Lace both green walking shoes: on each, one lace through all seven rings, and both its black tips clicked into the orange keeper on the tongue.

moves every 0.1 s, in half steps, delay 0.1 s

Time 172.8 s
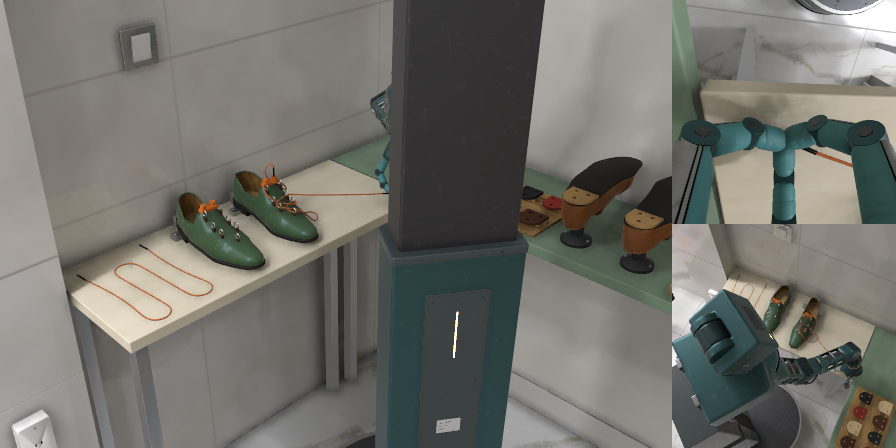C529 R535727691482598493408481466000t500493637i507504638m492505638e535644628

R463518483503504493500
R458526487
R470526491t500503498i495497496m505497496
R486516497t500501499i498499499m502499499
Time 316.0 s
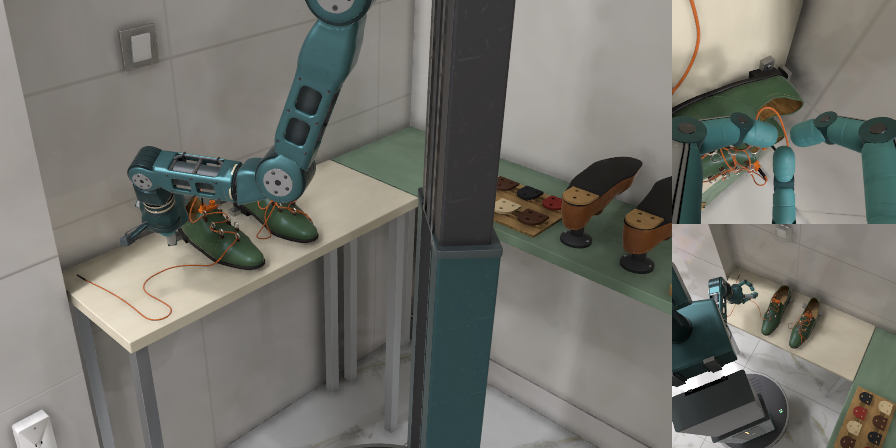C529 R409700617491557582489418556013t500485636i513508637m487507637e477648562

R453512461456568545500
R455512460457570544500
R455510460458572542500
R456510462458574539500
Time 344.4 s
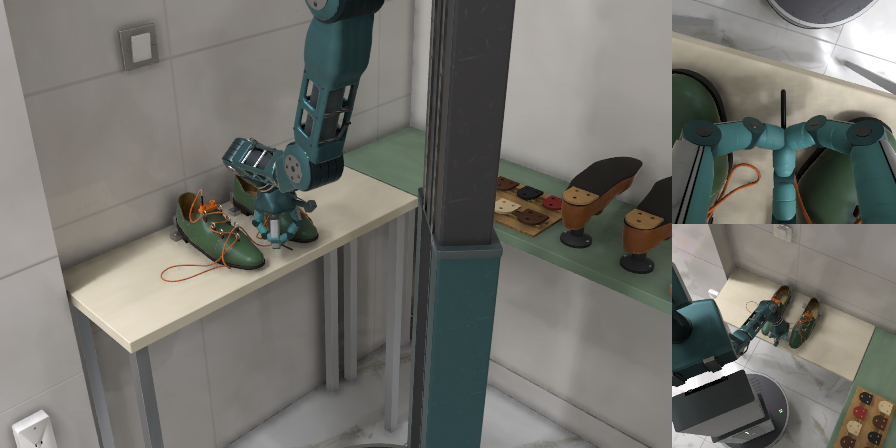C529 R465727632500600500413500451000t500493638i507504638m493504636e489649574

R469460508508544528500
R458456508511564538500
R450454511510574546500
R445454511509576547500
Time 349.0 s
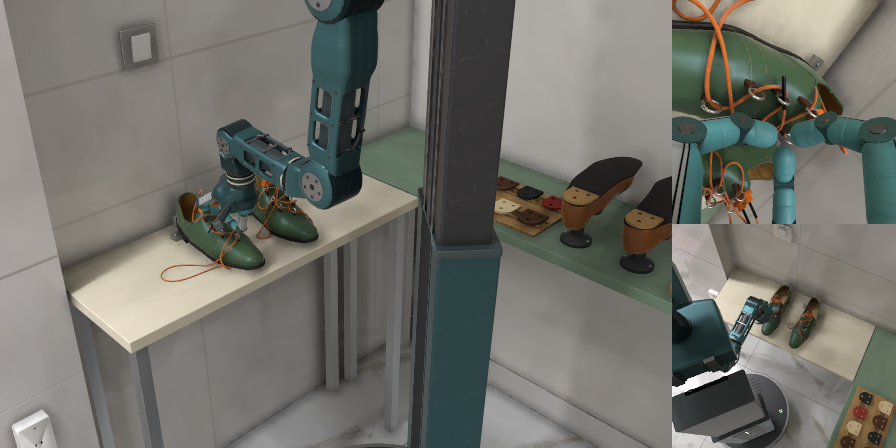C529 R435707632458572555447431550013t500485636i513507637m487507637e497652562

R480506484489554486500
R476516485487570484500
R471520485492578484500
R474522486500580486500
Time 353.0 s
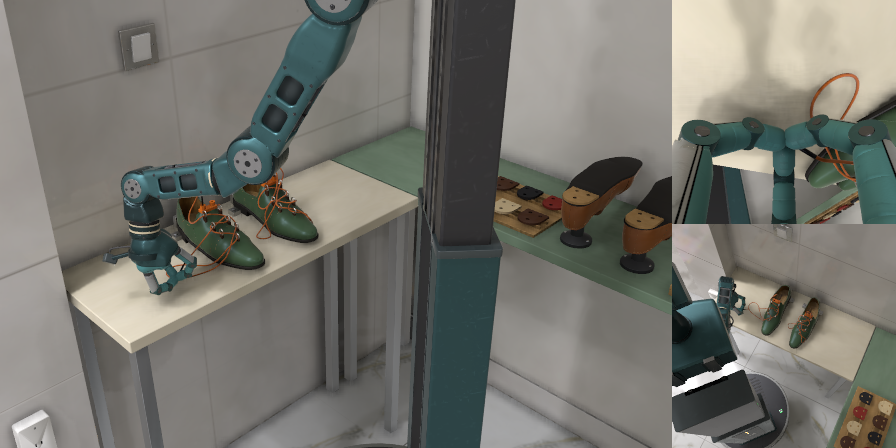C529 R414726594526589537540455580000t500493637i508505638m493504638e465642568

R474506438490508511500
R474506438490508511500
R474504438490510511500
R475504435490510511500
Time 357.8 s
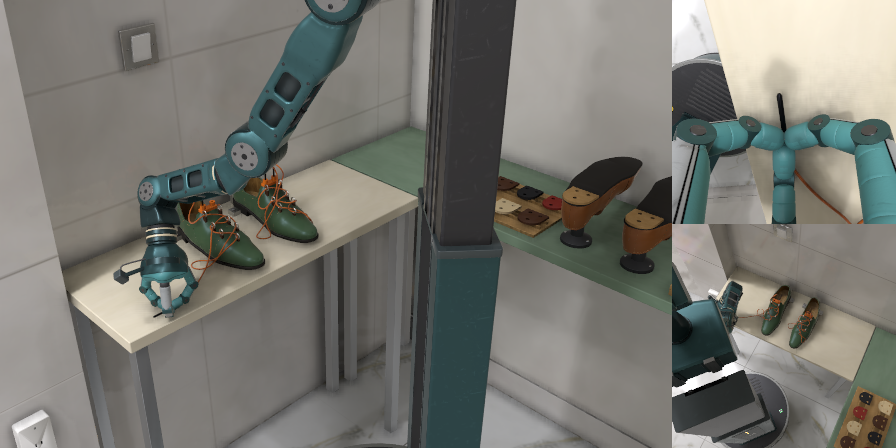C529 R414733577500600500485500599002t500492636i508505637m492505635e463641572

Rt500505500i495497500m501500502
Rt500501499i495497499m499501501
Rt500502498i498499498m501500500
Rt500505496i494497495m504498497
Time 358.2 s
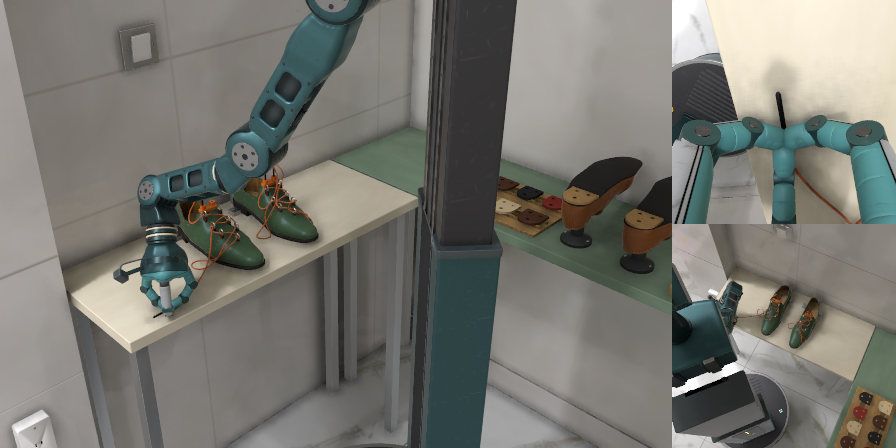C529 R414733577499600500485500599000t500493638i507504638m492505636e464641572

Rt500508495i491495493m507496495
Rt500509494i489494492m509495494
R502504499
R502494499
R502482499
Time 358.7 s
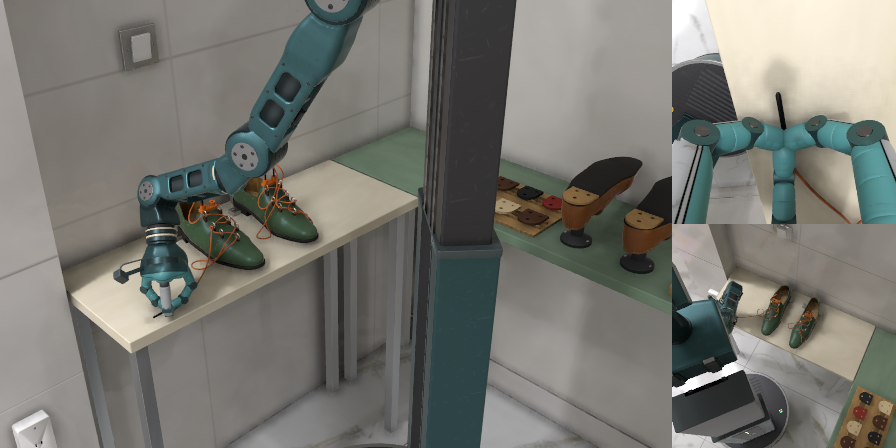C529 R414733577500600500485500599000t500493637i507504637m493504636e464641572

R500470500
R500466500t500507496i492495494m505497496
R502478499t500505497i494497496m503498498
R502492499
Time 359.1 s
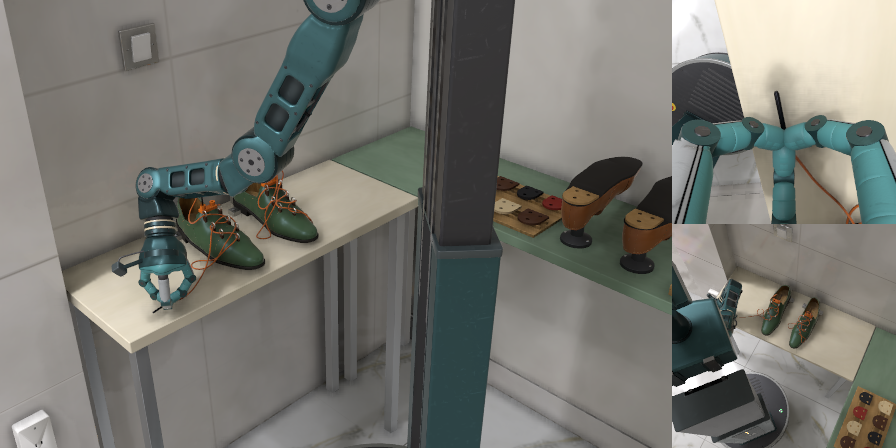C529 R414728577500600500485500599000t500493638i507504638m493504636e467643571

Rm503498497
Rm504498497
Rt500506496i493496495
hold
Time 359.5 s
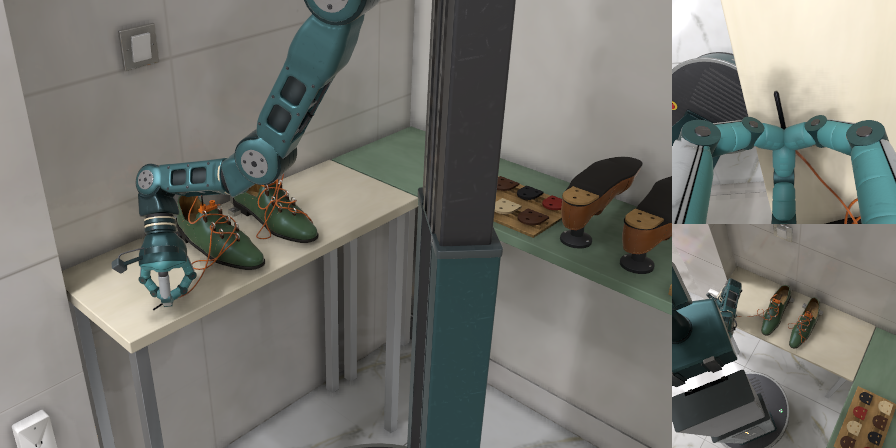C529 R414727577500600500485500599000t500493638i507504638m493504636e468644570

R501496502502496499500
R501486509508484502500m505497496
R503478519519468504500i493496494
R511474531533444507500
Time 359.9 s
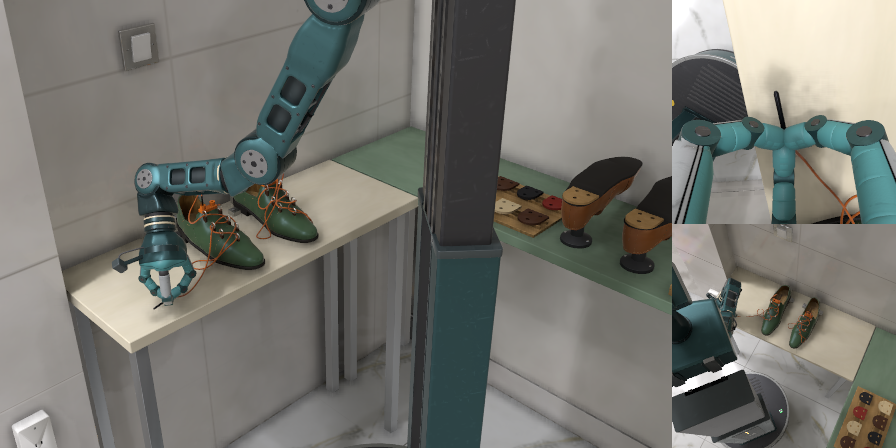C529 R414726578499600502481497598000t500493638i507504638m493504636e468644570

R515474542543424508500i492496494
R519474547548414507500t500507495
R520474549551412505500i491495493m506496495
R521476551553412501500t500508494i490494492m507496494
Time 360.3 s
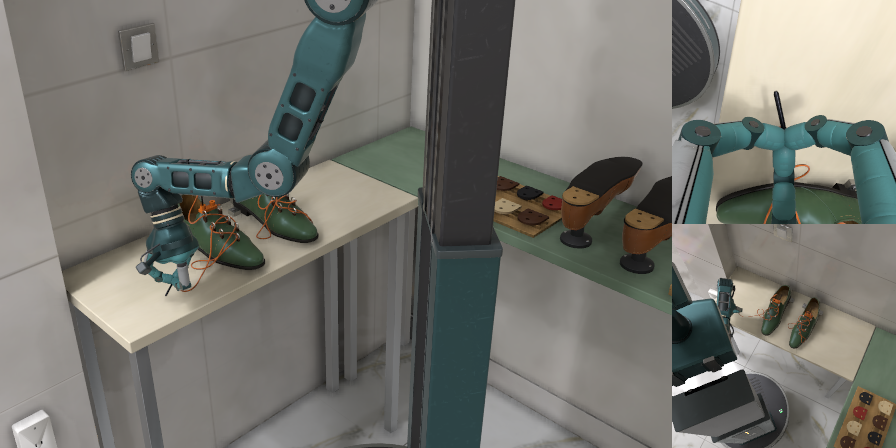C529 R416720586486596526439471574000t500493638i507504638m493504636e475647565

R519476552556416497500i489494491m508495493
R519476555559418495500t500509493
R520476556561420494500
R521478558563422490500
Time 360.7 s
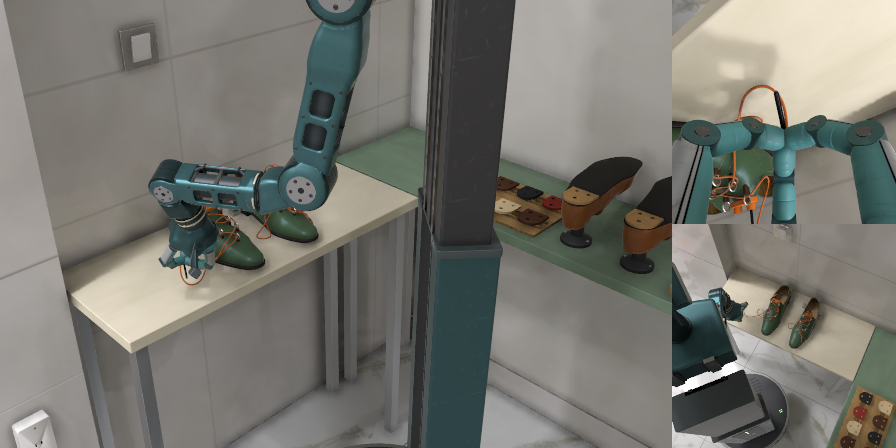C529 R420715598464582546412455512000t500493638i507504638m493504636e489651559

R519476559565426486500
R517476563566428484500
R516476566567430483500
R516476568568432480500
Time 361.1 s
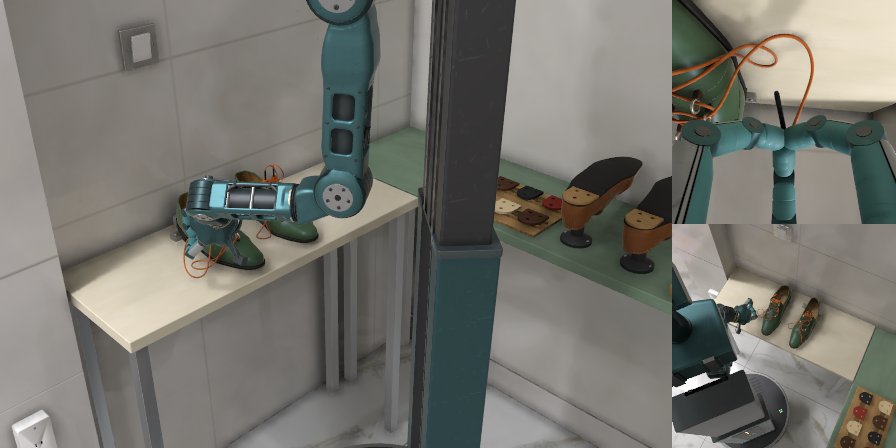C529 R423709610444564553419472448000t500493638i507504638m493504636e504652555

R514478570565436479500
R509480573559440476500
R505486571550444475500
R499496558534458478500
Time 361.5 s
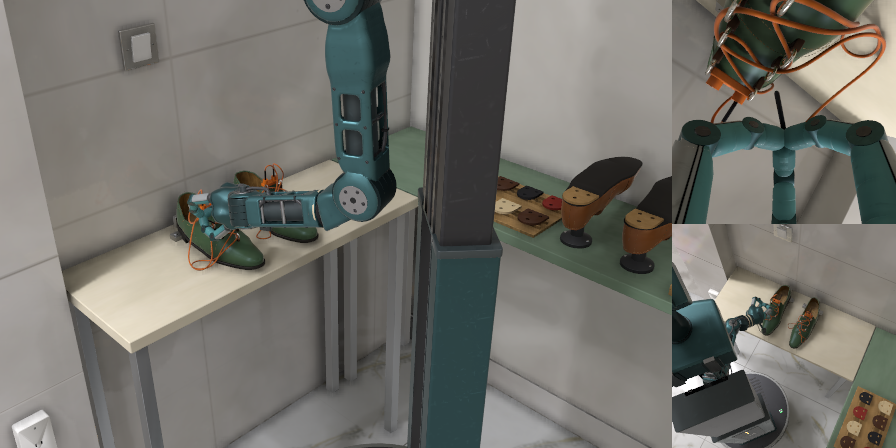C529 R425703625429550549451514414000t500493638i507504638m493504636e511652551

R497506543516474485500
R496506524507488493500
hold
hold
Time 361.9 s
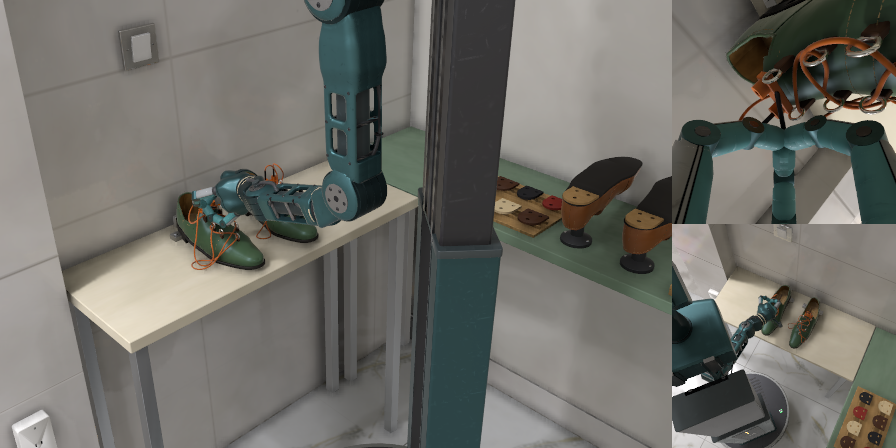C529 R425703634425552541474534410000t500493638i507504638m493504636e507652552

hold
hold
hold
hold
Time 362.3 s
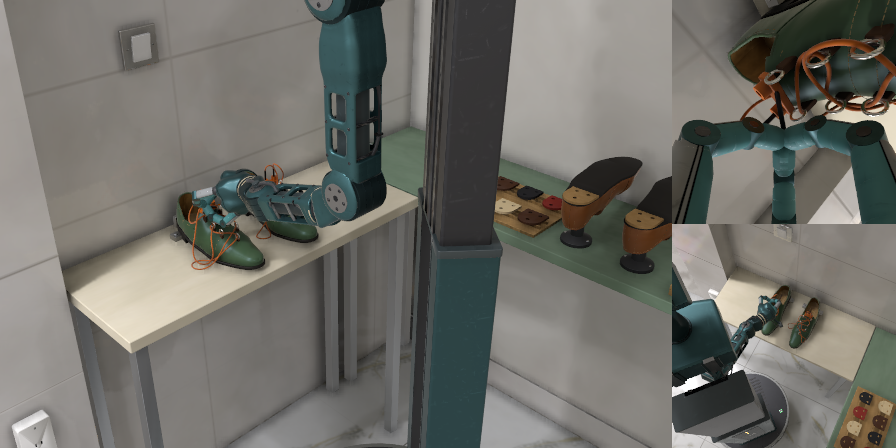C529 R425703634425551541474534410000t500493638i507504638m493504636e506652552

R503504505502498496500
R509508511503498491500
R513510516
R514512517
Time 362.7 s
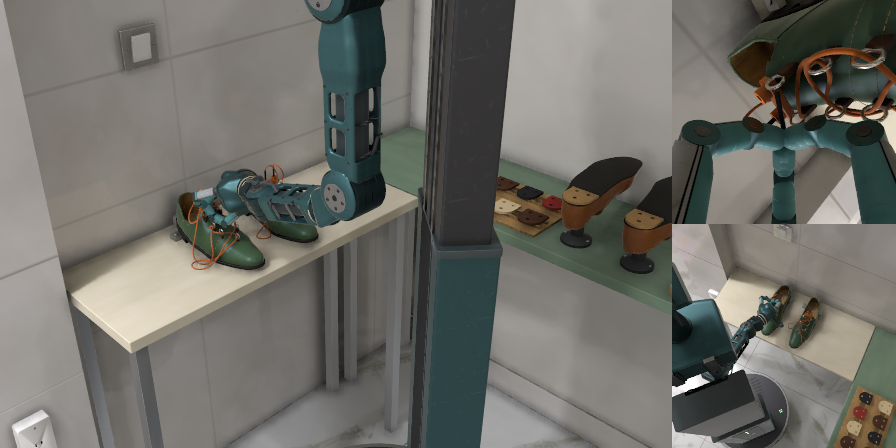C529 R426704635426553541476536410000t500493638i507504638m493504636e506652552

R516512521
R516510521
R510506512
R505502504
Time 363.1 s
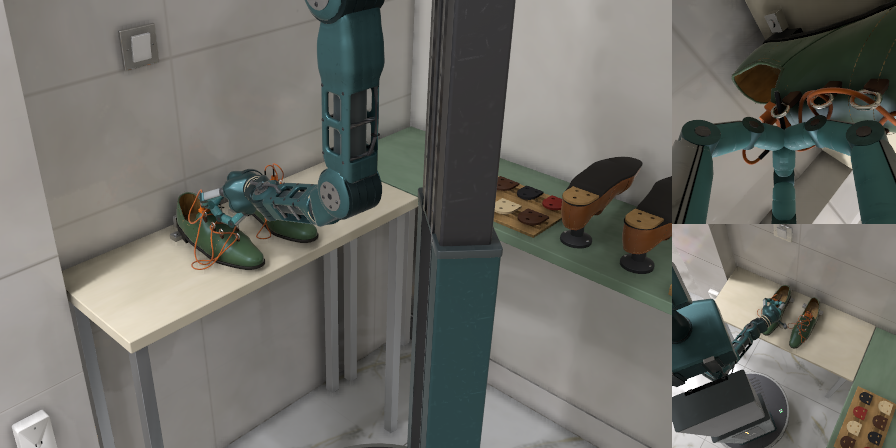C529 R429706639426554541476536410000t500493638i507504638m493504636e505652553

hold
hold
hold
hold
Rt500508494i491495492m507496494
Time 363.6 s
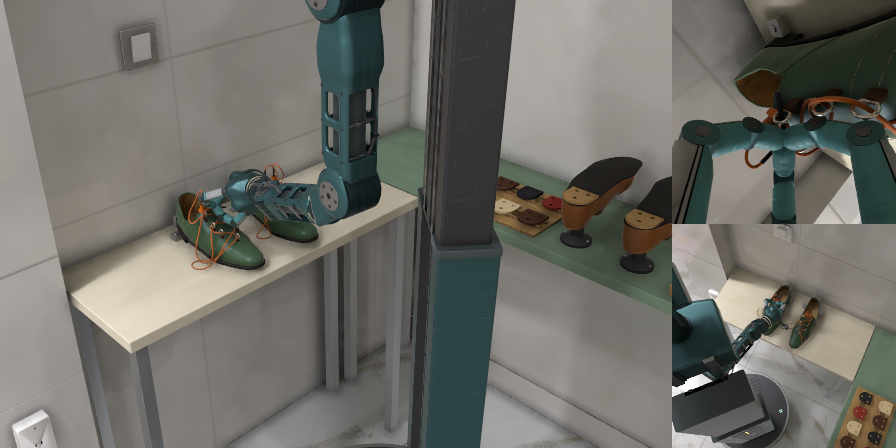C529 R429707639426554541476536410000t500493638i507504638m493504636e504652554

R499500498t500502496i496498495m502499497
Rt500495498i503502498m497502499
R501498497t500493499i506503499m494503500
R508492495t500493500i506504500
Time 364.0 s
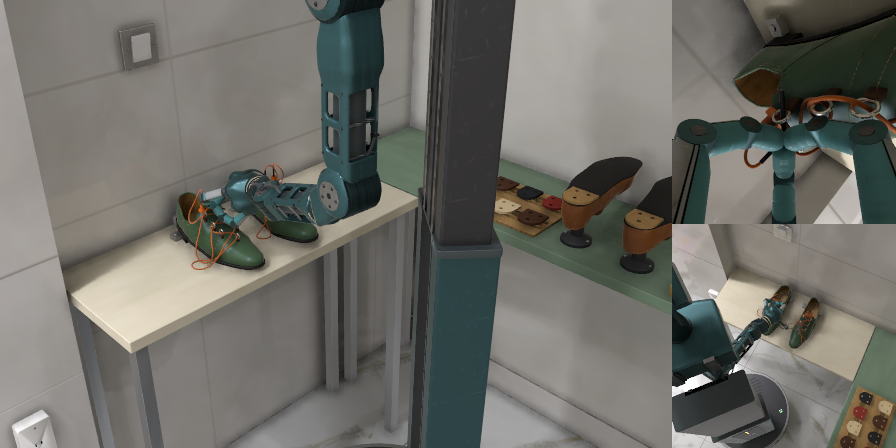C529 R429707639426554541476536410003t500490636i508505636m492505635e504652553

R517486489
R522482486t500499500m498501501
R521484484
R513488491
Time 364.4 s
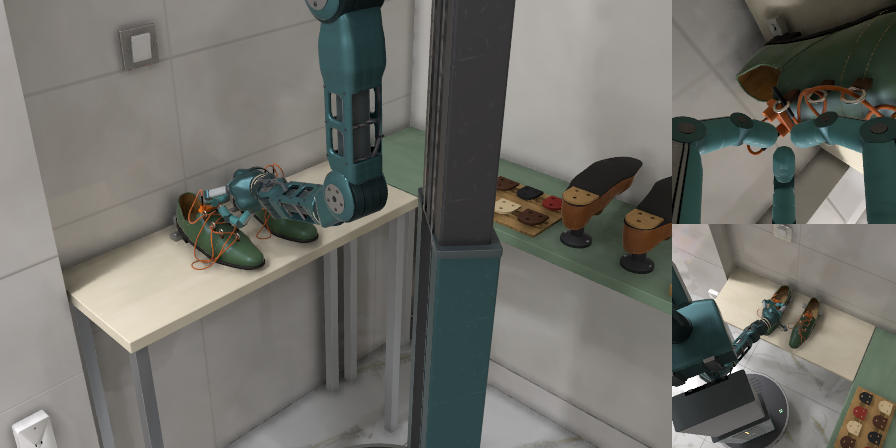C529 R432704637426554541476536410014t500485636i513508636m487507636e507652550

hold
Ri499500500
hold
hold
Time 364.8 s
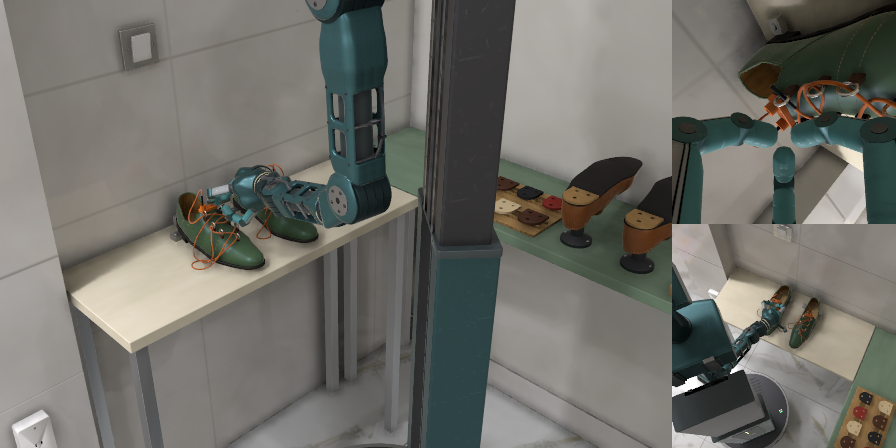C529 R434703636426554541476536410014t500485636i513508636m487507636e508652548

hold
hold
hold
R504498502497504499500t500499500i501501500
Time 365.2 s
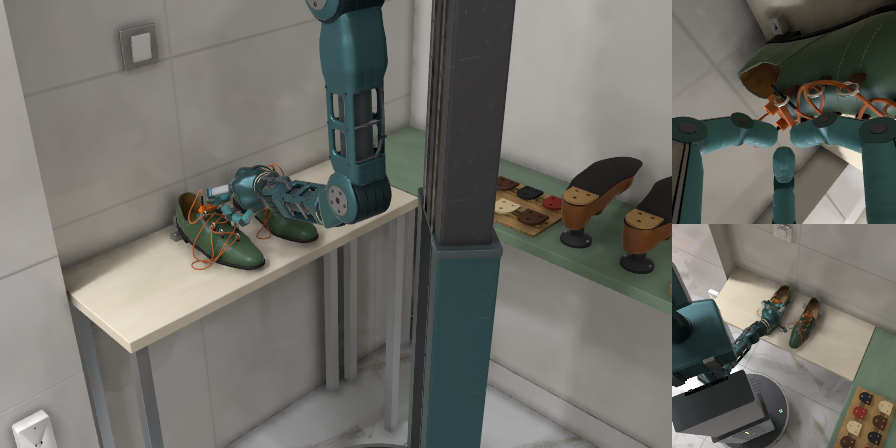C529 R434703636426554541476536410013t500485636i513507636m487507636e508652548

R508496505493508497500
R507498507488512496500
R504502509483516496500
R501504516477522494500
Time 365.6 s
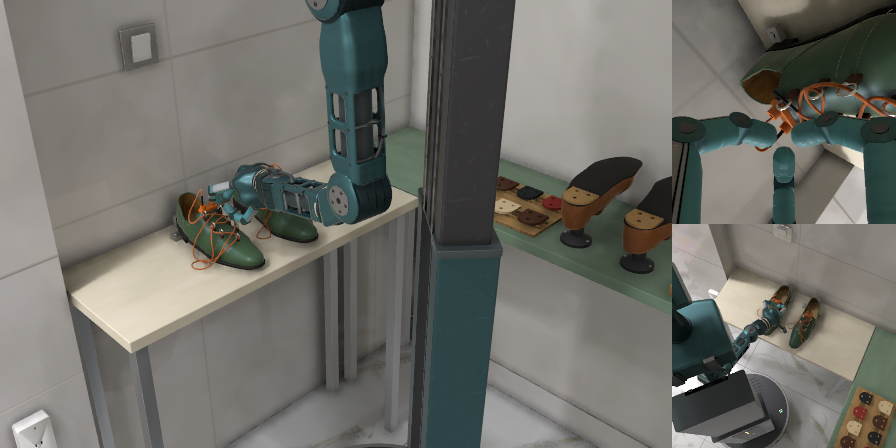C529 R435703637430557543471531410015t500484636i514508636m487507636e509652548

R500508519468524492500
R501510523456528491500
R504512528441532490500
R502514529431528492500
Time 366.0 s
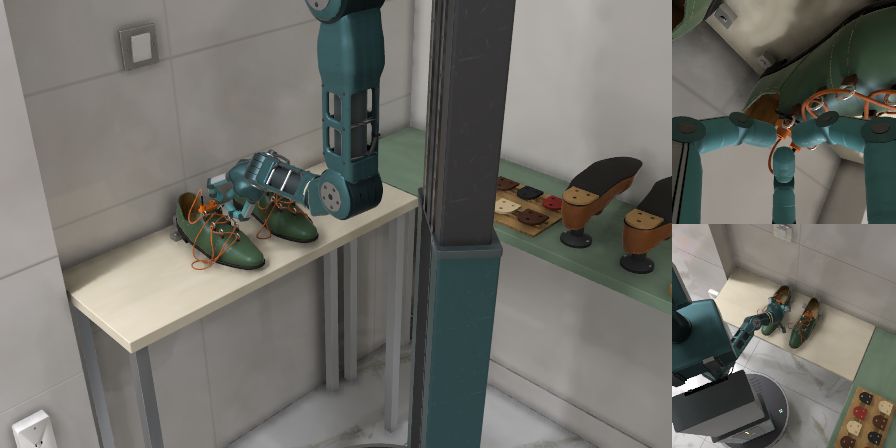C529 R436705642441571539455511411015t500484636i514508636m487507636e505652553

R500520529425518498500
R495522525434508505500
R488520510460502504500
R487518494
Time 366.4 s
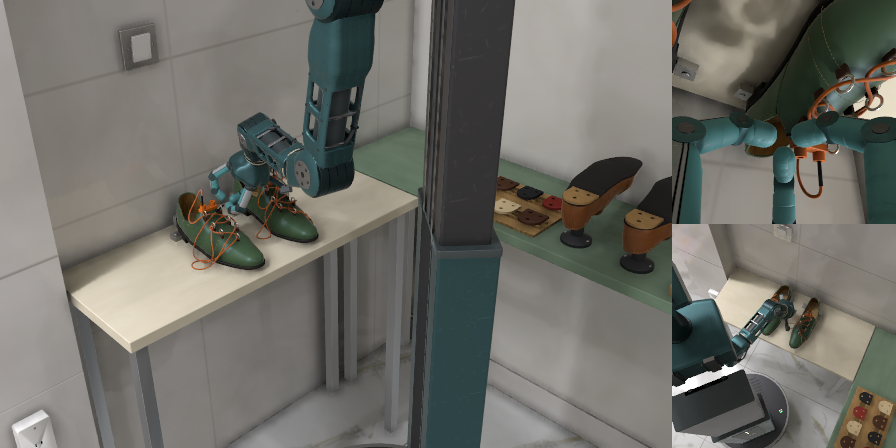C529 R435709646444582508445471421015t500484636i514508636m487507636e494651570

R491510489
Rt500504500i497498500m503498500
Rt500505500i496498500m504498500
Rt500505500i496498500m504498500
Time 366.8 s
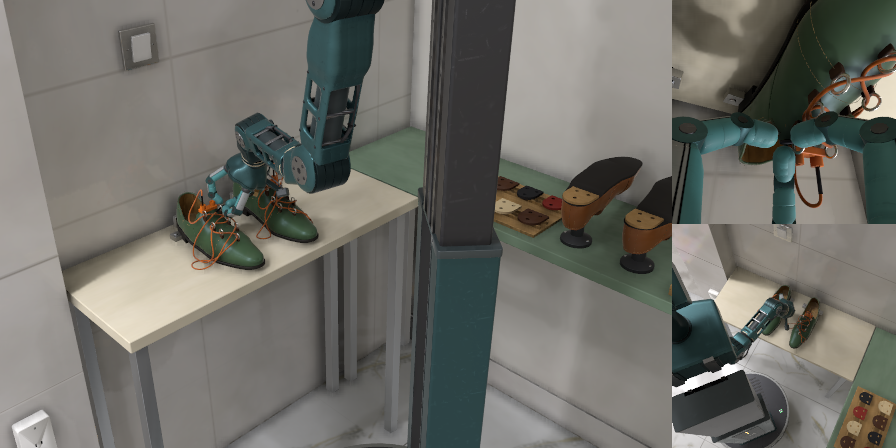C529 R434710645444583506446469422011t500486636i513507636m488507636e492650573

Rt500504500i496498500m504498500
Rt500504500i496498500m504497500
R500500500t500504500i501500500m500500499
Rt500502498i496498497m505497496
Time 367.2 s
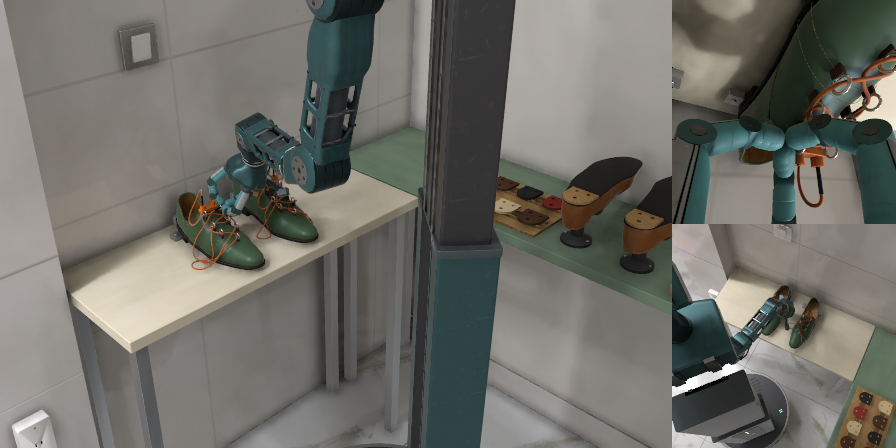C529 R434710645444583506446469422003t500492637i509505637m492505638e492650573

Rt500506495i490494492m510494491
Rt500511491i484491486m517490485
Rt500510493i485491488m515491488
R502500503t500507495i488493491m512493491
